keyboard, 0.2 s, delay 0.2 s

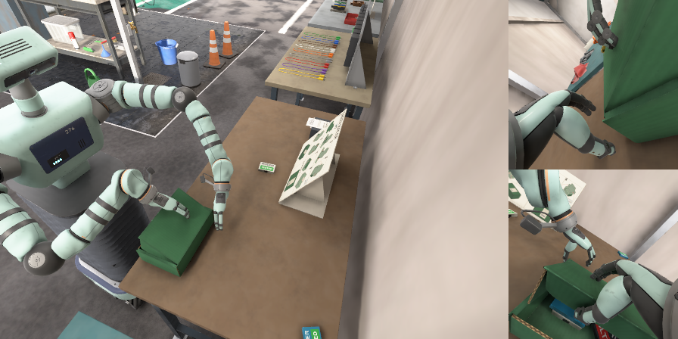R -242 779 534, 18 96 21, 90 -7 -43, 59, tips 12 9 104, 19 76 105, 6 84 105. L -98 845 540, 1 98 -21, -4 21 98, 60, tips 13 -3 105, 18 -75 105, 4 -76 105. Base. Camera 1695, 3 72 69, 100 -4 0

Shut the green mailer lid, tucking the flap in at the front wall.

R> a1 f6 i2 j4 x31 L> a1
